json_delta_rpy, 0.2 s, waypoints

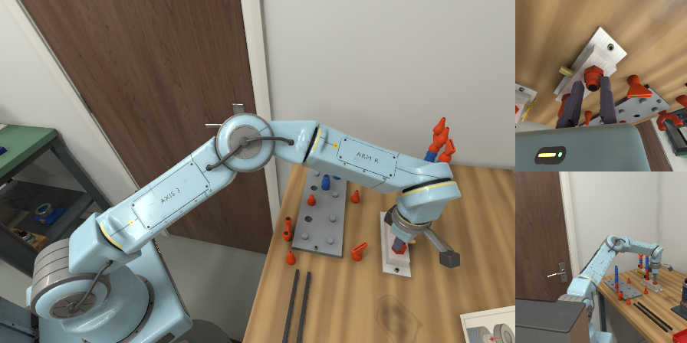R 652 -295 67, -1 -1 -100, -100 -3 1, 26. Camera 263 -406 633, 35 64 -69, 81 -57 -12

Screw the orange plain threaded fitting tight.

{"arm": {"position": {"x": -1.5, "y": -3.6, "z": -1.0}, "rotation": {"roll": 0.0, "pitch": 0.0, "yaw": 16.0}}}
